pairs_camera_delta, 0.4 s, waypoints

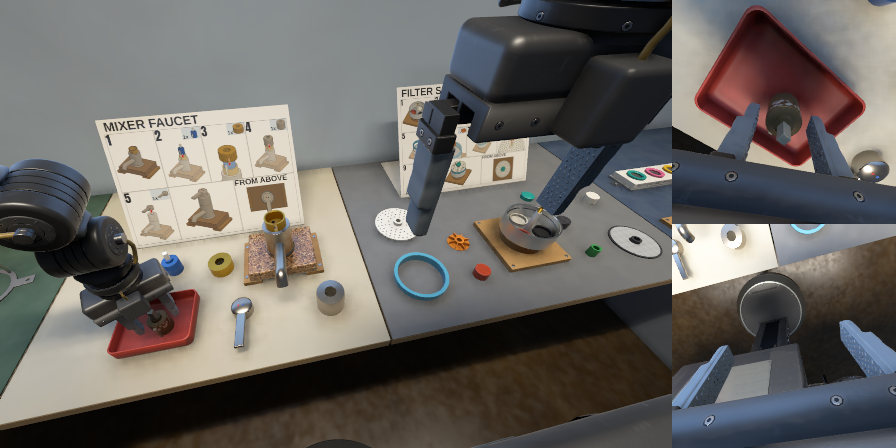R 122 -14 222, 0 70 71, 98 -14 14, 110. L -337 176 524, 0 70 71, 79 -44 43, 50. Base. Camera 541, 0 -70 -71

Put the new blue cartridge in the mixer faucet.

R: position x=+0 y=+0 z=+0 | L: position x=-1 y=-30 z=-28 grip=+9 | base forward=+0 left=+0 turn_left=+0.0
